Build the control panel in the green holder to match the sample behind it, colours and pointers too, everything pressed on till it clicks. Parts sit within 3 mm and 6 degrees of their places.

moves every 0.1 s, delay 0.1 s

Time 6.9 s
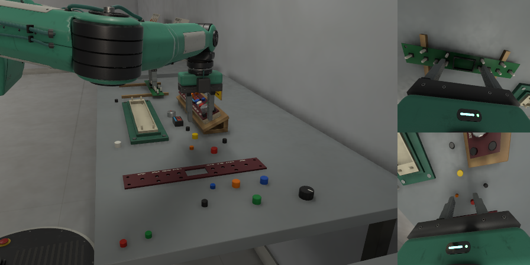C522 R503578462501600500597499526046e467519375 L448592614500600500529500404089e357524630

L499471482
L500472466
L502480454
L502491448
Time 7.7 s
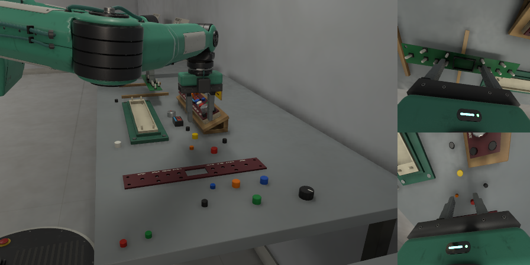C522 R503578462501600500597499526046e467519375 L449579584500600500529500404089e367523628

L501499446
L501499447
L501500447e535505482
L501499446
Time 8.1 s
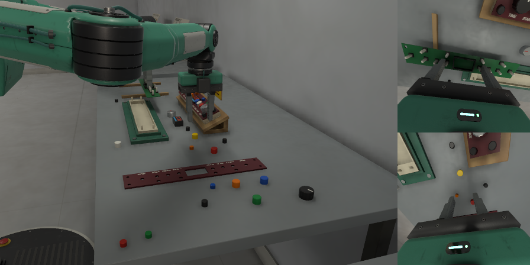C522 R503578462501600500597499526046e467519375 L450579562500600500528500404089e380527623

L501499445
L501499446
L501499446
L501500447
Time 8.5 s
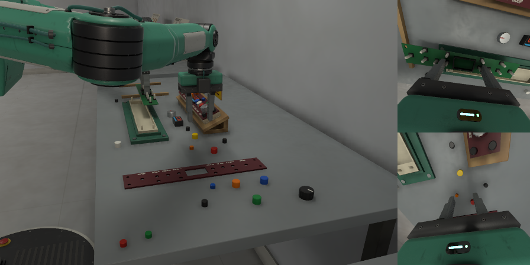C522 R503578462501600500597499526046e467519375 L451579539500600500528500404089e396530613

L501502448
L501504452
L500508465e521505475
L500511479500500499500
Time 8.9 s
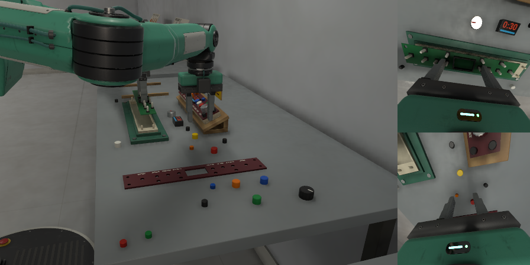C522 R503578461501600500597499526046e467519375 L452580517500600500528500404089e410534599

L499507491
hold
L499499500
hold
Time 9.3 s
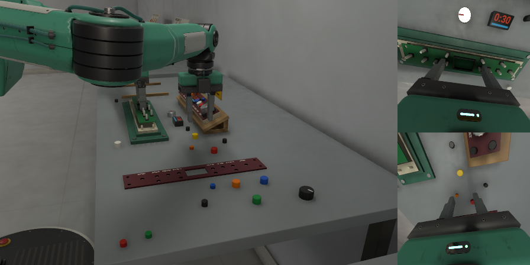C522 R503578462501600500597499526046e467519375 L452584511500600500528500404089e413535595

hold
hold
L499499501
hold
L499499501
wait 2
L497503500499499500500
L496506500499499501500
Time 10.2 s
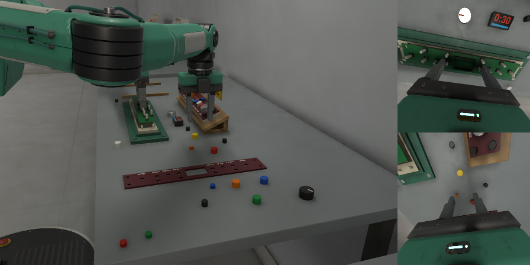C522 R503578461501600500597499526046e467519375 L452584511500600500528500404089e413535595

L496508500
L498507500
L499507500
L499507501
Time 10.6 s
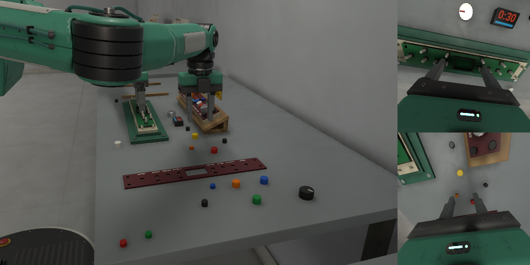C522 R503578461501600500597499526046e467519375 L451587511499600499529499404089e412537595

hold
hold
L499499500
hold
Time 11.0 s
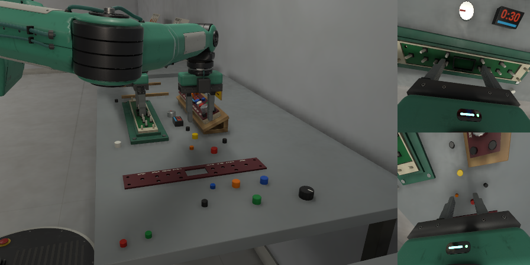C522 R503578461501600500597499526046e467519375 L451589511499600499529499404089e412538595

hold
L499502500
L499505500
L499504500
L500502500500500500514
L499501500500500500509
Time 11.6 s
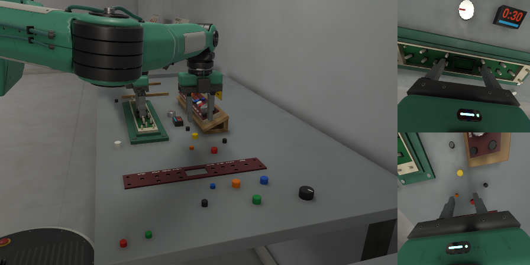C522 R503578461501600500597499526046e467519375 L451591511499600499529499404089e412539595

hold
hold
L499496501
L499484500
